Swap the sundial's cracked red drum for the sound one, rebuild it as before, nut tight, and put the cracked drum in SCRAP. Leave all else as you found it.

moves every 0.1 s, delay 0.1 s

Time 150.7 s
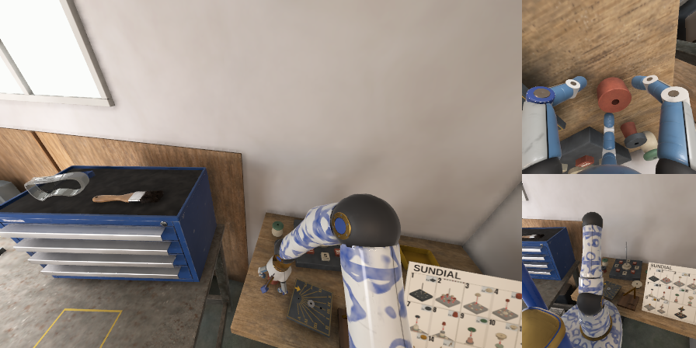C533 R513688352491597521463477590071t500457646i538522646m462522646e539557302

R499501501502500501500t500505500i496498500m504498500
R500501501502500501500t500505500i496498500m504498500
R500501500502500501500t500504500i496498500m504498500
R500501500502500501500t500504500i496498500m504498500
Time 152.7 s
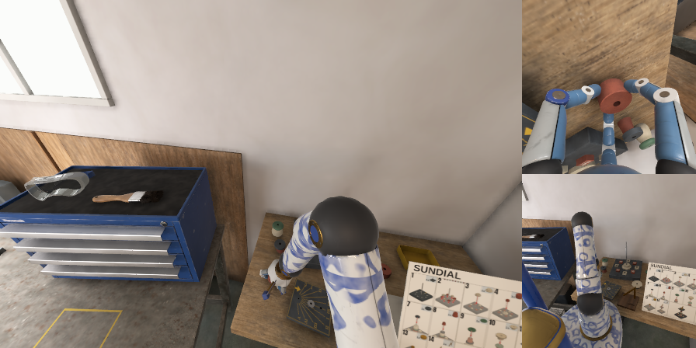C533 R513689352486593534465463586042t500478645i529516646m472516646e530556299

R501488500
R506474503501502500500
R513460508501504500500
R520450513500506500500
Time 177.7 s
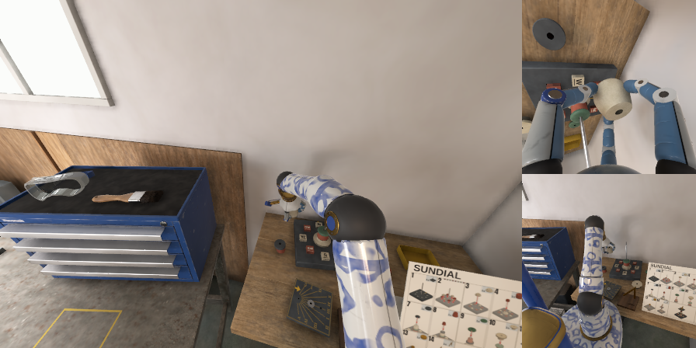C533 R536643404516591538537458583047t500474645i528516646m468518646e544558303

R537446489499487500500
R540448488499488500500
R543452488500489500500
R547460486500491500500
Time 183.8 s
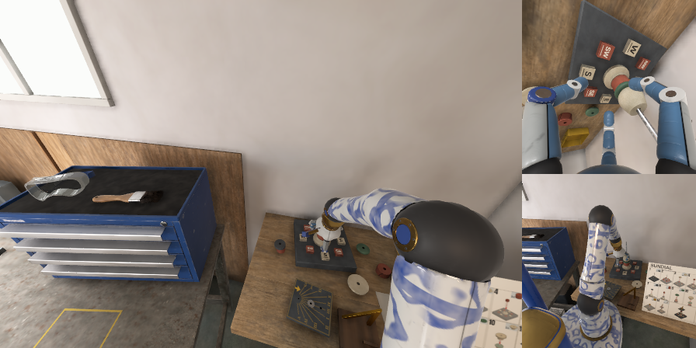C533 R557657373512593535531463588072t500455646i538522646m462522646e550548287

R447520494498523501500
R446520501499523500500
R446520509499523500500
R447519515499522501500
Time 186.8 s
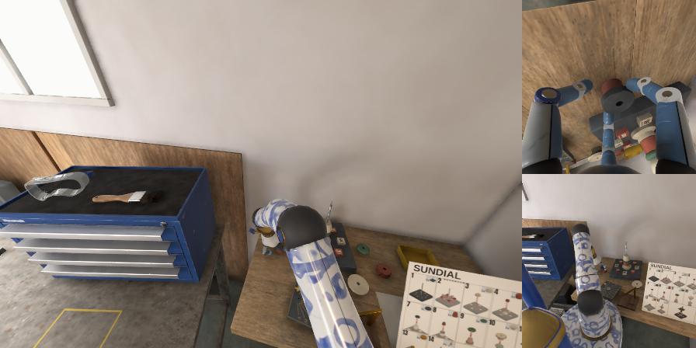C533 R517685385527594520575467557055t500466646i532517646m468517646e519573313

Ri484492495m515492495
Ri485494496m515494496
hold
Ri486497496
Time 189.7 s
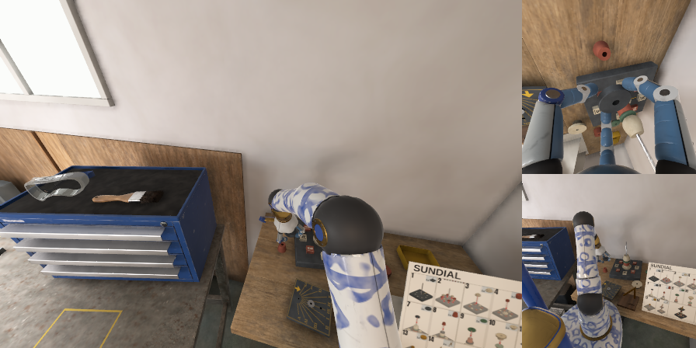C533 R532653381520594527558466574046t500473644i531512645m469512645e536551293

R537449497499481499500
R539451500499481500500
R542454503500482500500
R544456507500483500500
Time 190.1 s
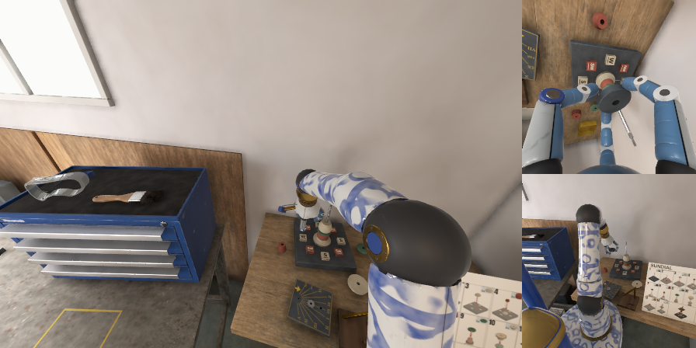C533 R548631381513594533535465587045t500474643i531512645m469512645e546545282

R546463514500484500500t500499500i487499497m513498497
R546474522500486500500m512499497
R541486525500489499500i488499497
R528496522500493499500i487498497m513498497
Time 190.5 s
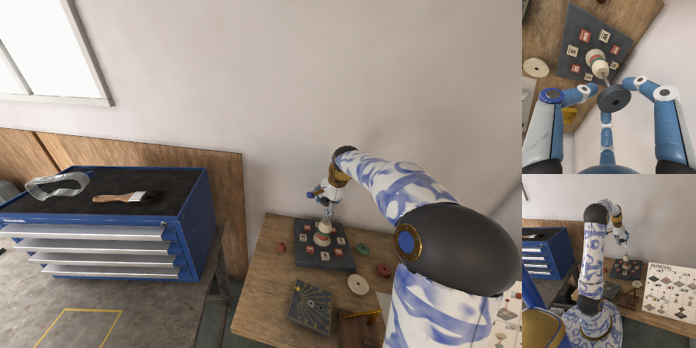C533 R567617387505594535515465592046t500473644i531512645m469512645e555548287

R515501515t500501500i486498496m514498496
R505502507501499500500
R501500502
hold
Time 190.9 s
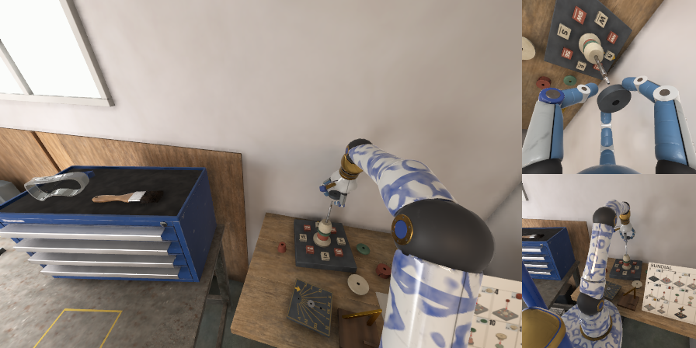C533 R573617393504594535511465593045t500474643i531512645m469512645e557551291

Rm513498497
R500500500t500499500i487499497m513499497
Ri488499497m512499497
Rt500498500
Rt500499500i487499497m513498497
R498503499501500499500t500501500i486498496m514498496
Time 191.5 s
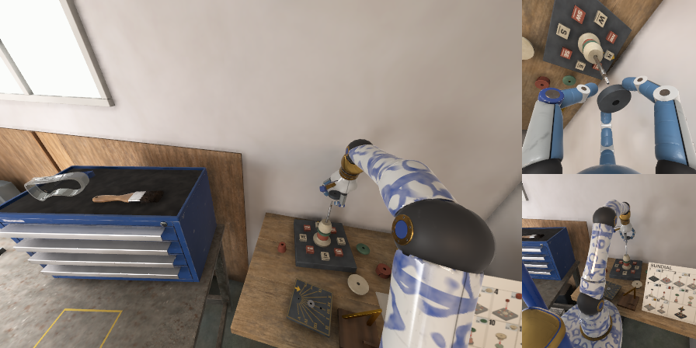C533 R573617393504593535511464593046t500473644i531512645m469512645e557551291

R495509497503500498500
R493513497503500497500
R496515498
R499517500
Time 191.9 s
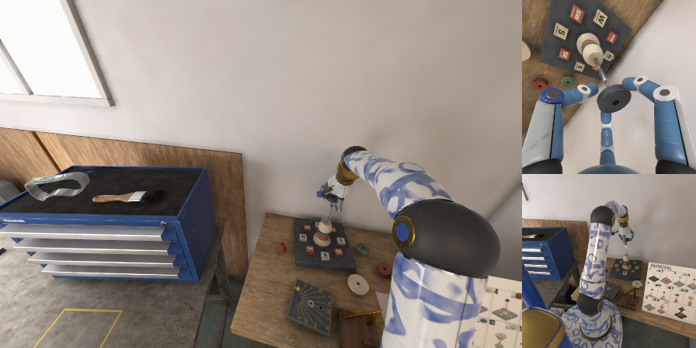C533 R571622392507592538509461592045t500474643i531512645m469512645e556549289

R500517500i487498497m513498497
R500516500t500499500i487499497
R500516499i488499497m512499497
R500521500
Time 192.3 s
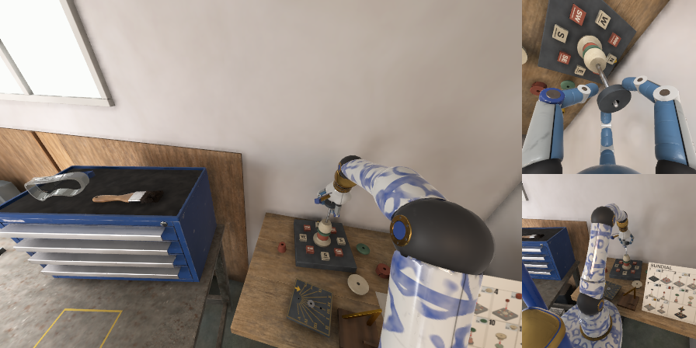C533 R571630392507592538510461592046t500474644i531512645m469512645e556550290

R500533500i487498497m513498497
R500542501t500501500i486498496m514498496
R499546501
R499539500
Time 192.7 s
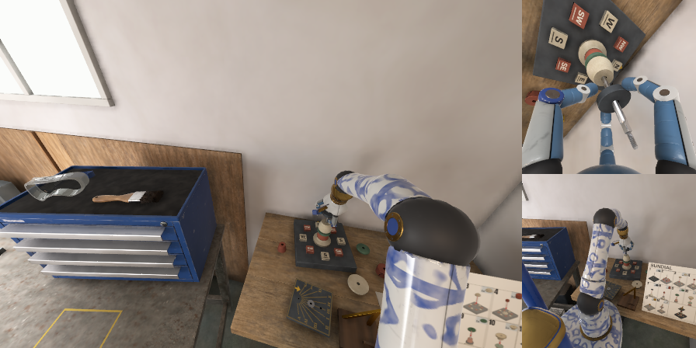C533 R571646392507592538510461592045t500474643i530511645m469511645e557554295

R499525500
R499512500t500497501i491499498m510498498
R499505499t500478507i509509505m492508505
Rt500458506i529520505m471520505
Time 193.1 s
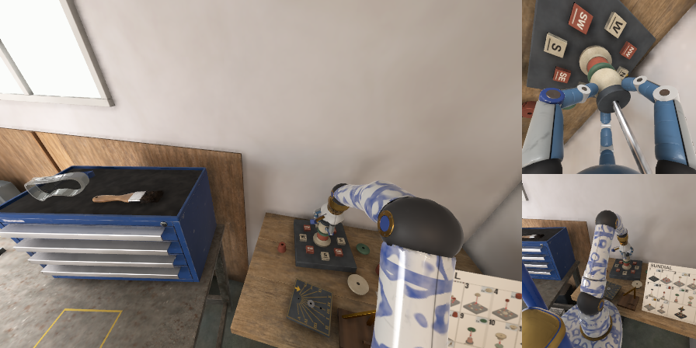C533 R570654392507592538510461592050t500469646i531513646m467512646e557555298

R500500498t500452502i541527501m461527501
R500499498t500477500i514511501m487512501
Rt500517498i483493496m518493496
Rt500526497i478489497m523489497
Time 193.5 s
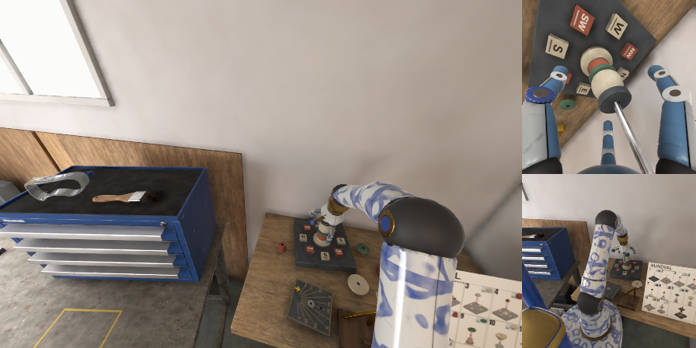C533 R570653392507592538510461592111t500434650i554530650m446530650e557555297

hold
Rm503499498
hold
hold
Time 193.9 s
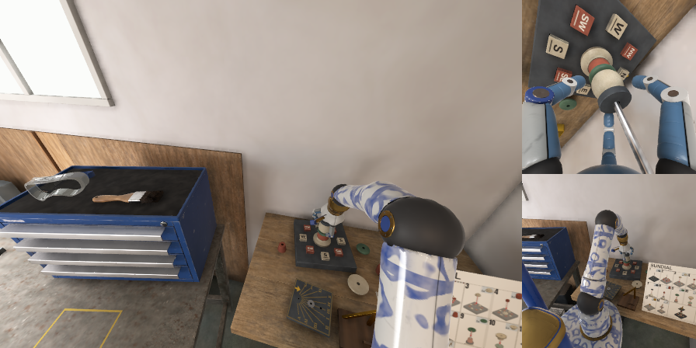C533 R570653392507592538510461592076t500454647i540523647m460523647e557555297

hold
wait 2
R500495498
R500490495e503495492
R499484493
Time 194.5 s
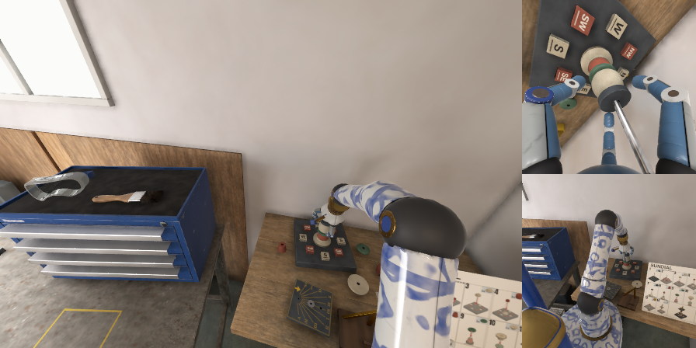C533 R570651391507592538510461592076t500454646i540523647m460523647e558554296

R498482490t500503500i497499500m503498500
R496487482499498501500t500508500i492496500m507496500
R493495473497496501500t500512500i489494500m510494500
R481503467494493501500t500503500i496498499m504498499
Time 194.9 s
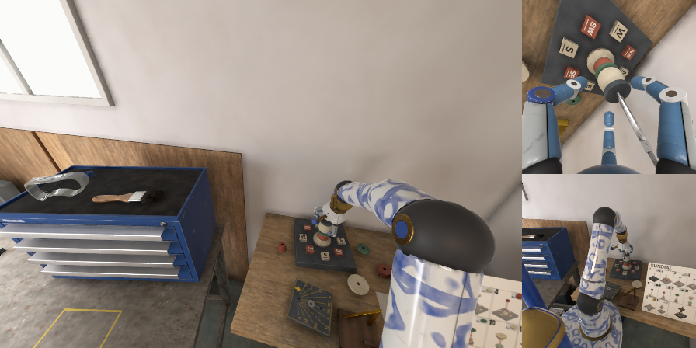C533 R568646383505593537507463592063t500460646i534520647m466520647e557549288

R467511467492490501500t500507499i491495498m510494498
R457518478490488500500t500503500i497499500m503498500
R453524492489487500500t500505499i495497499m505497499
R452529504488487500500t500500501i501500501m499501501
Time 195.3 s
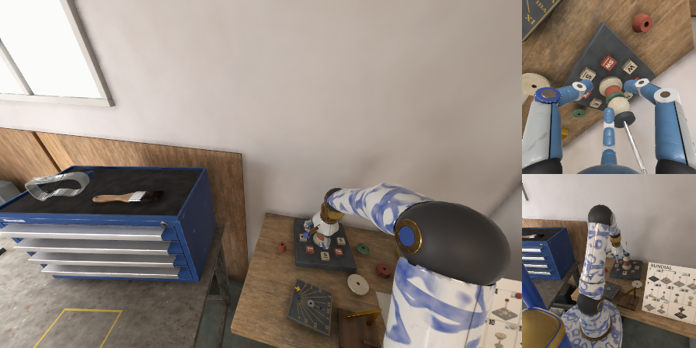C533 R552653373500597525492475596051t500466646i528517646m472516646e554549289

R453531511488486499500t500500501
R456532517488486498500
R460533521490487498500
R464534524492489498500
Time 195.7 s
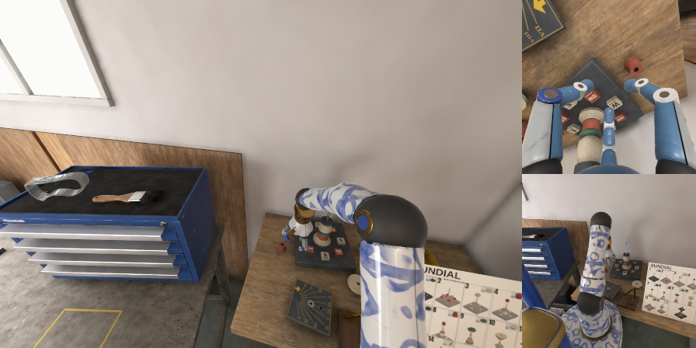C533 R532667379499600508472492596052t500466647i529517647m471517647e548562307

R469531524494491498500
R478524520496494499500
R487515513498497500500
R495506506
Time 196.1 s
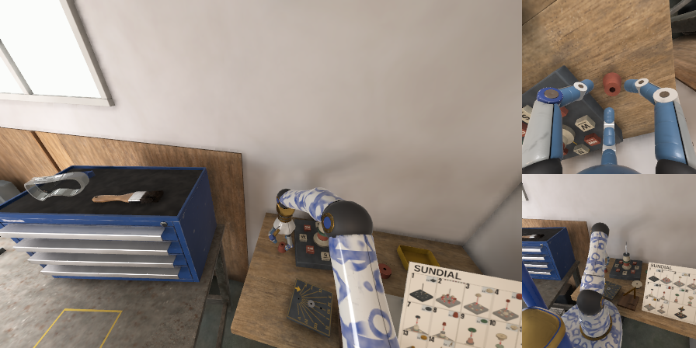C533 R523678387500600500463500593052t500466647i529517647m471517647e543576319

R498502502
hold
hold
hold
hold
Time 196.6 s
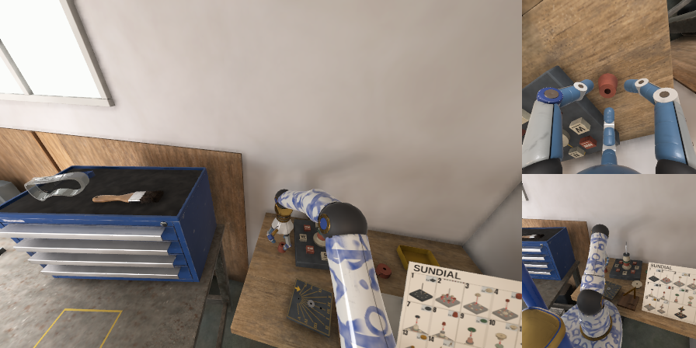C533 R522679388500600500462500593052t500466647i529517647m471517647e543577319

R503507502
R505515503
R504520502
R501518501
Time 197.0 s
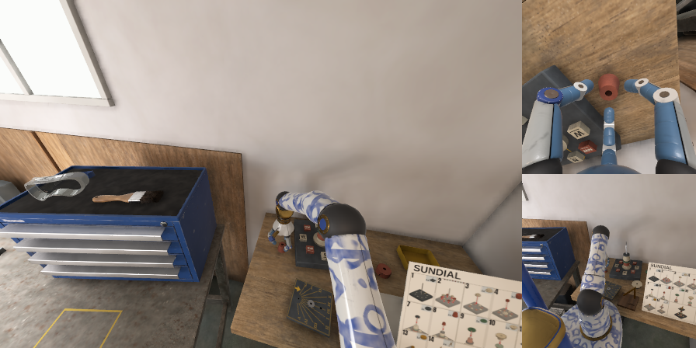C533 R523684389500600500463500593052t500466647i529517647m471517647e543580321

R500511500
R500504500
hold
Rt500504500i497499500m503498500
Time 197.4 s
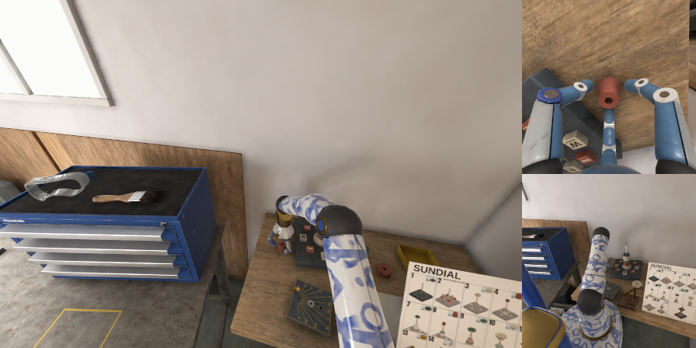C533 R523687389500600500463500593052t500466647i529517647m471517647e543581322

Rt500510500i493496500m507495500
Rt500513500i490494500m511494500
Rt500513500i490494500m511494500
Rt500506500i489494500m511494500
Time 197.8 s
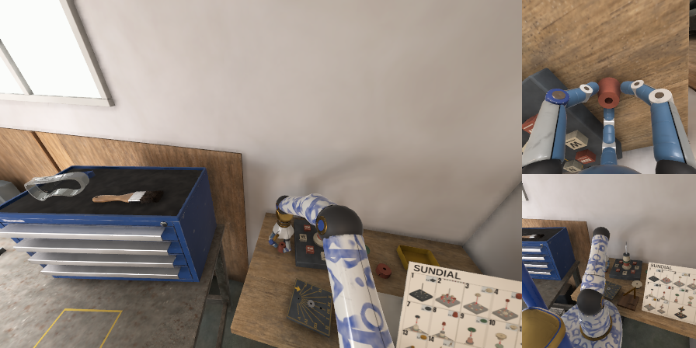C533 R523687389500600500463500593032t500477647i521512647m479512647e543581322

Rt500503498i497498498m504497498
Rt500509495i490494494m511493493
Rt500516492i482490489m518489488
Rt500518491i479489488m521488487
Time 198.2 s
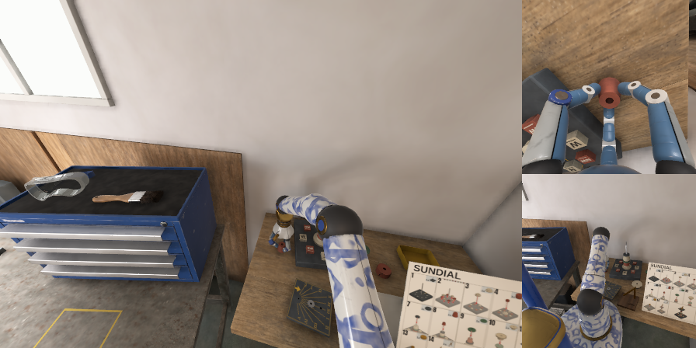C533 R523687389500600500463500593029t500478647i520511646m480511646e543581322

hold
Rm520489489
hold
hold
R500495500
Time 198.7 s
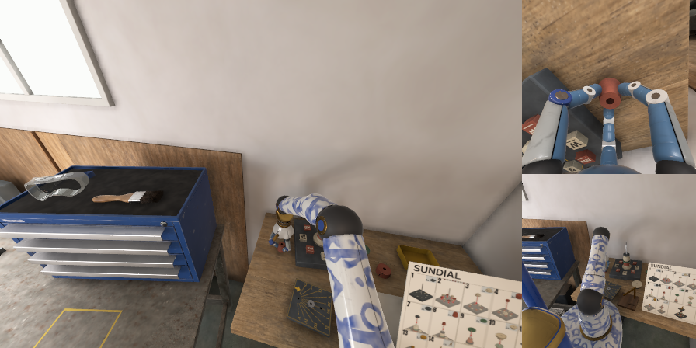C533 R523687389500600500463500593028t500479646i520511646m481511646e543581322

R501488500
R505474498500501500500
R510462495500503500500
R516454493500506500500
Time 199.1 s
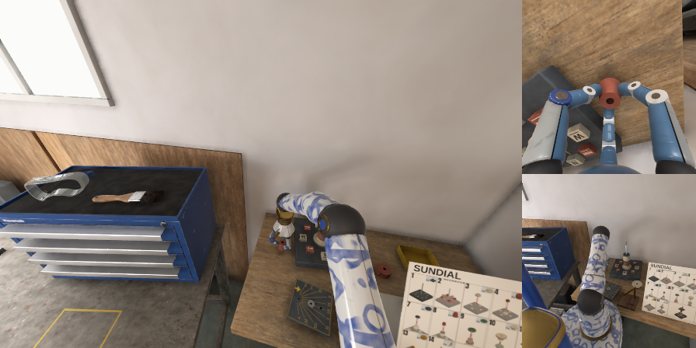C533 R525679388500600500464500593028t500479646i520512646m481511646e544575318

R522449492501507500500
R524448492501508500500
R526448492501509500500
R527449493500510500500
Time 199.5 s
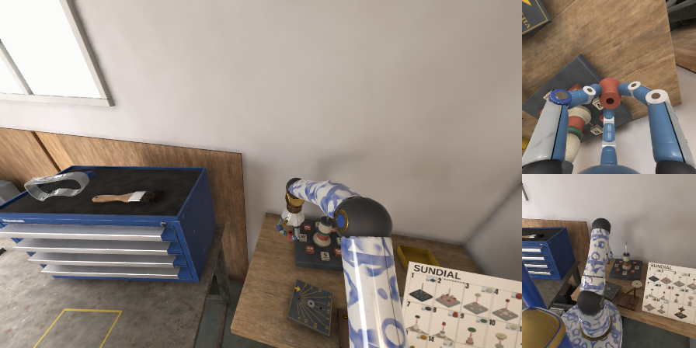C533 R534658385500600502474498596028t500479646i520512646m481511646e548563308

R529449494500510500500
R529450495501510500500t500515493m521490489
R531451496501510500500
R532453498501510500500
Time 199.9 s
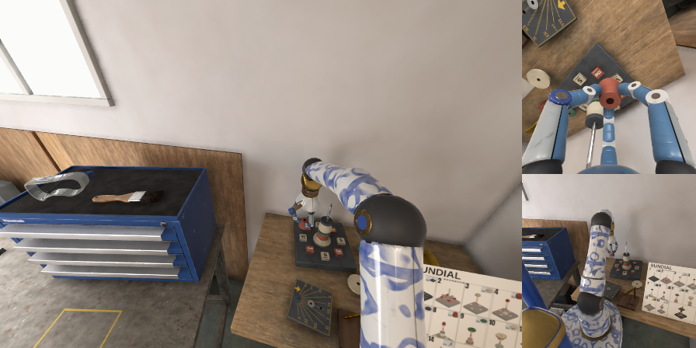C533 R546636383500600504488496599028t500479646i520511646m481511646e551556300

R534454500501510500500
R536457504501509500500
R540460509501509499500
R541471517500508499500
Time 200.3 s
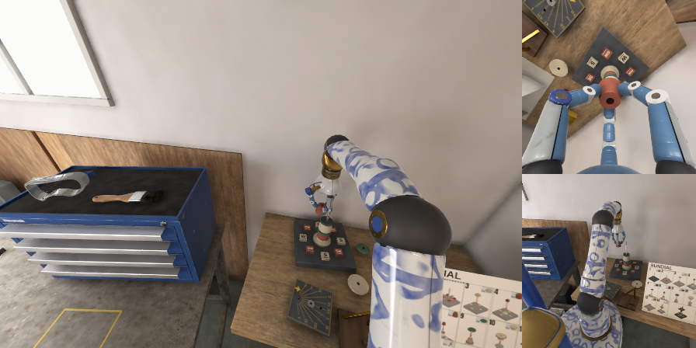C533 R561617384500600506502494600028t500479646i520511646m481511646e555556300

R540481522500506500500
R530494521500504500500
R518501516
R507503509501501499500
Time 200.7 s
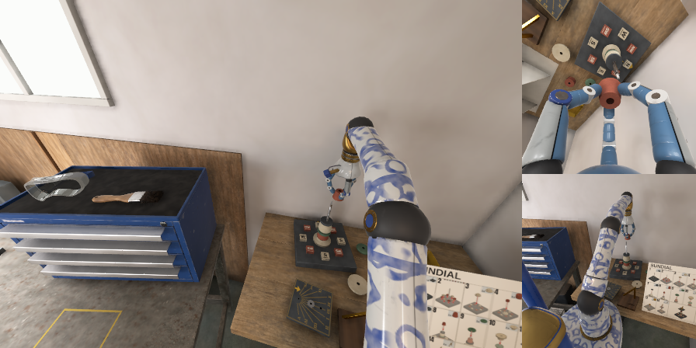C533 R576610391501600506510494599028t500479646i520511646m481511646e560570312

R502502504
hold
hold
hold
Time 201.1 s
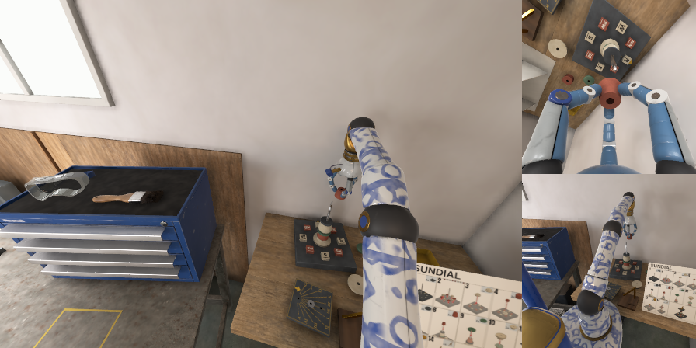C533 R577611393501600506511494599028t500479646i520511646m481511646e560571312

hold
R494503500499500500500
R489507501498500500500
R484510502497500500500
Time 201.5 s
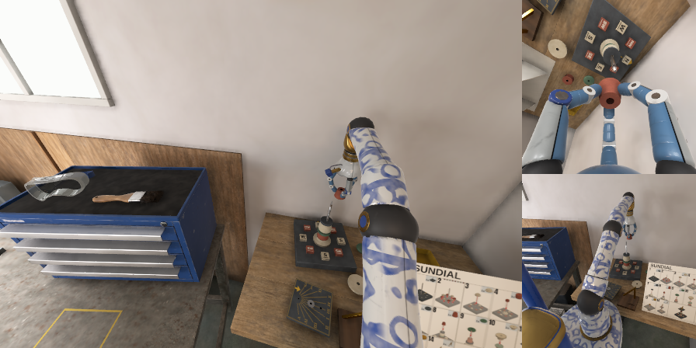C533 R576612393501600505511494599028t500479646i520511646m481511646e559571313

R484511502496500500500
R490513501497500500500
R497515501498500500500
R500516500
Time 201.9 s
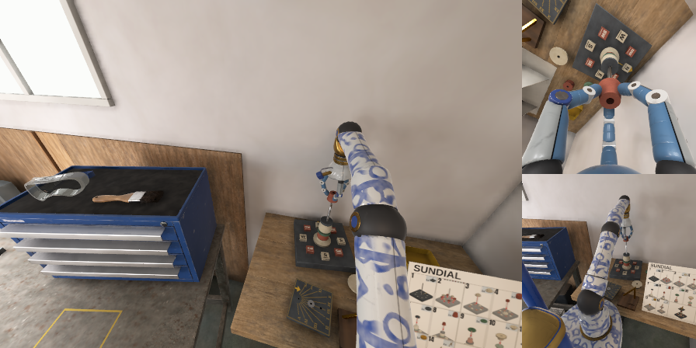C533 R571617394501600501511499599028t500479646i520511646m481511646e558573315

R500516500
R500516500
R501518499
R500528500
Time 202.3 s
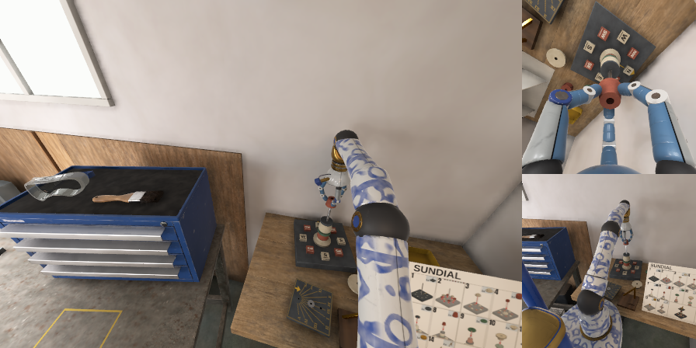C533 R571626394501600500511500599028t500480646i520511646m481511646e558571314

R499535500
R499538500
R498536500e506503502
R498527500
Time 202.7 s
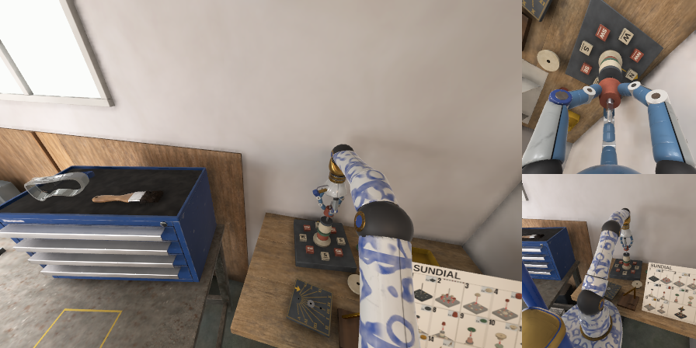C533 R571639394501600500511500599028t500479646i520512646m480511646e559571313

R499516500t500511495i485491492m517493492
R499506500t500504499i495497498m506497498
Rt500499500i501500500m500501500
Rt500499500i501500500m499500500
